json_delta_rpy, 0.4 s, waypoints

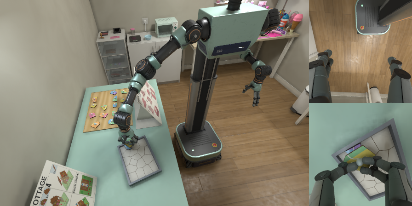R 322 -689 68, -1 0 -100, 27 96 0, 5, tips 0 -13 130, 12 11 131, -12 6 129. L 172 243 85, 0 -3 -100, -100 7 0, 126, tips 0 75 145, 12 -74 147, -12 -74 147. Base. Camera 901 -615 930, -71 13 -69, 22 97 -5

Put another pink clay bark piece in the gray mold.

{"right": {"position": {"x": 79.4, "y": 68.5, "z": -8.9}, "rotation": {"roll": -0.2, "pitch": -0.4, "yaw": -17.6}, "grip": 0.00, "thumb": {"thumb_x": 0.0, "thumb_y": 2.6, "thumb_z": -1.7}, "index": {"index_x": 0.0, "index_y": -4.0, "index_z": -2.1}, "middle": {"middle_x": 0.0, "middle_y": -0.2, "middle_z": -0.2}}, "left": {"position": {"x": 0.5, "y": -0.3, "z": 0.0}, "rotation": {"roll": 0.0, "pitch": -0.1, "yaw": 0.0}}, "base": {"forward": -0.1, "left": -0.1, "turn_left": 0.0}}
